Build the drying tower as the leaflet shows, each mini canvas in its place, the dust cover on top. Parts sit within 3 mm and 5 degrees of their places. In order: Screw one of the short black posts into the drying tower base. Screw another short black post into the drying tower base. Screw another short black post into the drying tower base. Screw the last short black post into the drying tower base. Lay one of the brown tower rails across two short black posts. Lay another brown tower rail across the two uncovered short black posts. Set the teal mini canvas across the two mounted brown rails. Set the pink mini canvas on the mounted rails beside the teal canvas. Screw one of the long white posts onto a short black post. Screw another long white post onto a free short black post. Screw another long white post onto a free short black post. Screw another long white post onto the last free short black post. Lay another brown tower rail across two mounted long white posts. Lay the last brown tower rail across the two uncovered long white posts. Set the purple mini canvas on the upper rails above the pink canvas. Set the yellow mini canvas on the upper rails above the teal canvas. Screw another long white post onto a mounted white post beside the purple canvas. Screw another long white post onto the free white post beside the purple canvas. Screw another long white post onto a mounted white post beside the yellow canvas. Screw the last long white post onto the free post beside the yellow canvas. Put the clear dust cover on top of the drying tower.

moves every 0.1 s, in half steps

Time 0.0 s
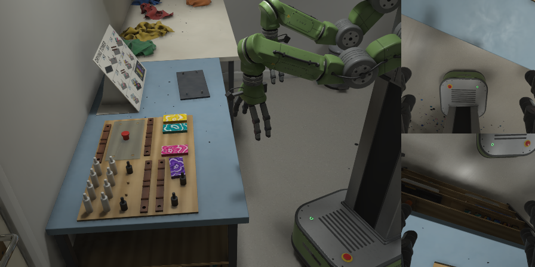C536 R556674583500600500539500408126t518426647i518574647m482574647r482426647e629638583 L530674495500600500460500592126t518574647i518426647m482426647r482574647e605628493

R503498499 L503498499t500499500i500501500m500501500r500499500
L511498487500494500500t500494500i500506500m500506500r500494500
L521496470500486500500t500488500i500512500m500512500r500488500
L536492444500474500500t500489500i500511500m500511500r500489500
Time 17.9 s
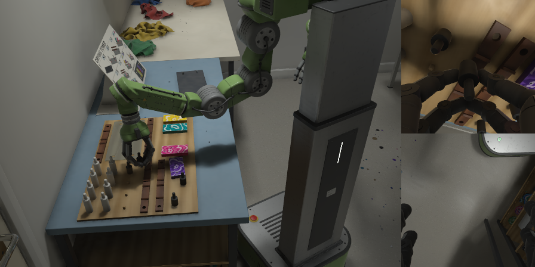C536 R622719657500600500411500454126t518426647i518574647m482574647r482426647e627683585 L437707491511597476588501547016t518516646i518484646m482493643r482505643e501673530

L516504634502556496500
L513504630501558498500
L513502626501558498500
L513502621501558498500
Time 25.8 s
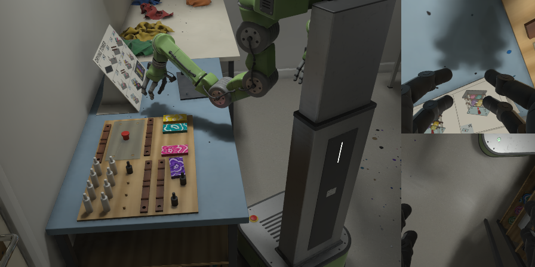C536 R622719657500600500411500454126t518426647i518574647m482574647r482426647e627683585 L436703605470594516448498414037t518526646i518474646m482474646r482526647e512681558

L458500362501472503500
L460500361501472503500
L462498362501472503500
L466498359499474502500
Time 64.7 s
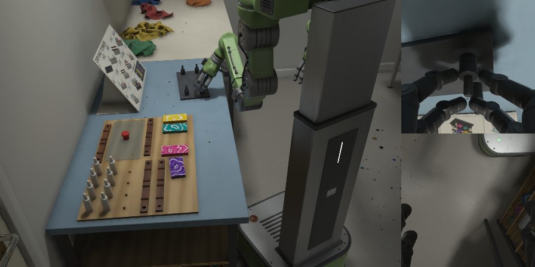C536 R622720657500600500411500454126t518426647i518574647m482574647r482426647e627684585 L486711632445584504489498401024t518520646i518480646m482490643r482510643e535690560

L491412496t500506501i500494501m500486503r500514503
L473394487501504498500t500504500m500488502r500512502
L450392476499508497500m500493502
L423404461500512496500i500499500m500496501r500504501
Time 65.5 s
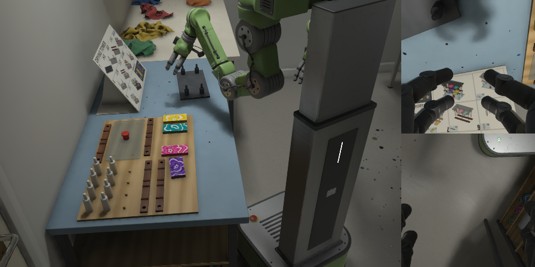C536 R622720657500600500411500454126t518426647i518574647m482574647r482426647e627684585 L457681617454588513471499404035t518525646i518474647m482475646r482525646e523677563

L394486416495528491500
L400496408496530489500
L407502402494532488500
L415508395494534490500m500499500
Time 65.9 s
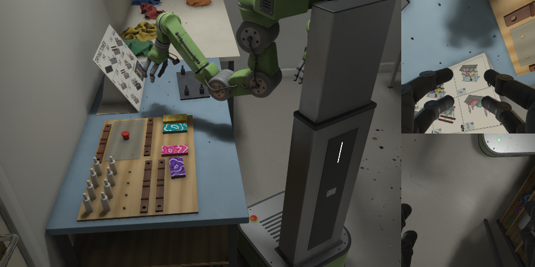C536 R622719657500600500411500454126t518426647i518574647m482574647r482426647e627684585 L439680601464591518453499412035t518525646i518474647m482475646r482525646e511673558

L425512388494534490500
L435516382492534489500
L446518377489534490500
L459520374489536490500
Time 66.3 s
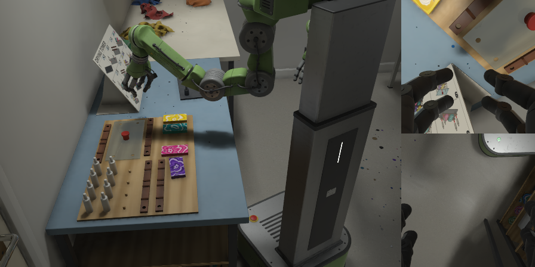C536 R622719657500600500411500454126t518426647i518574647m482574647r482426647e627684585 L424684574478595521431499428035t518525646i518474647m482474646r482525646e502667549

L470520373488536492500
L482522371488534492500
L493524370488534492500
L502524370486534493500
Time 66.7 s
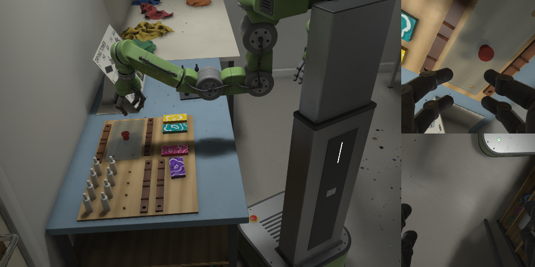C536 R622719657500600500411500454126t518426647i518574647m482574647r482426647e627684585 L421689547489598518415500448035t518525646i518474647m482474646r482525646e498661540

L510522369485534495500
Re500502500 L518522371487534496500e505470462
L526524373487532496500
L532524373487530496500
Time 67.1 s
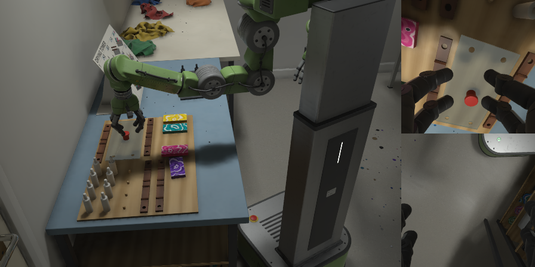C536 R622719657500600500411500454126t518426647i518574647m482574647r482426647e627684585 L424695520496599511405500469035t518525646i518474647m482474646r482525646e498655532

L538526374487528496500
L542522376488526497500
L545524378487524498500
L547528383489522499500
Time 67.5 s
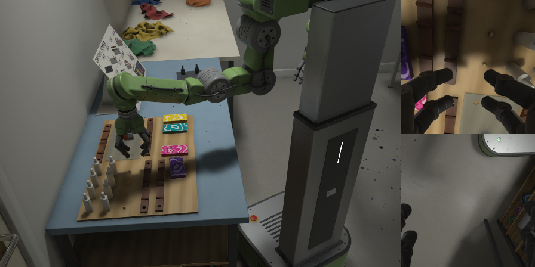C536 R622719656500600500411500454126t518426647i518574647m482574647r482426647e627684585 L433700494499600504401500487035t518525646i518474647m482474646r482525646e501654524

L547534392491518500500
L539540414494514499500
L526542446496508500500
L512532475
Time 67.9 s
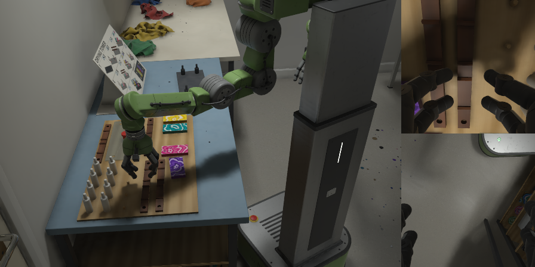C536 R622719656500600500411500454126t518426647i518574647m482574647r482426647e627684585 L439708479500600501400500496035t518525646i518474647m482474646r482525646e504657519

L505516494
hold
L502498501498500499500
hold
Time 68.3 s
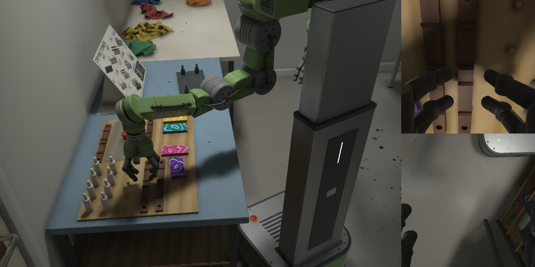C536 R622719656500600500411500454126t518426647i518574647m482574647r482426647e627684585 L440709478500600500400500496035t518525646i518474647m482474646r482525646e504658519

hold
L502510501
L502522501
L502534501
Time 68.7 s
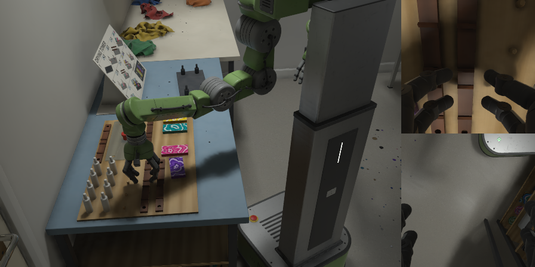C536 R622719656500600500411500454126t518426647i518574647m482574647r482426647e627684585 L440713478500600500400500496035t518525646i518474647m482474646r482525646e504659519

L502538501
L502536501
L503528499
L503514499
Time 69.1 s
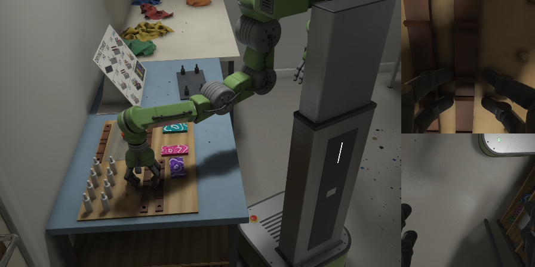C536 R622719656500600500411500454126t518426647i518574647m482574647r482426647e627684585 L440719478500600500400500495035t518525646i518474647m482474646r482525646e504663519

hold
Lr500501500
hold
L502502501
Lt500499500i500501500m500501500r500499500
Lt500493500i500507500m500507500r500493500
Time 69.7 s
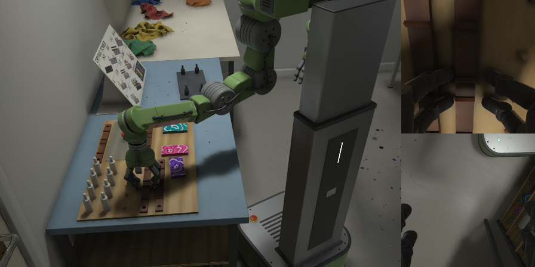C536 R622719656500600500411500454126t518426647i518574647m482574647r482426647e627684585 L440719478500600500400500495034t518525646i518475646m482475646r482525646e505663519

Lt500492500i500508500m500508500r500492500
Lt500497499i500506499m500505499r500495499
Lt500494498i500511497m500511497r500490497
Lt500491497i500514495m500513495r500487495
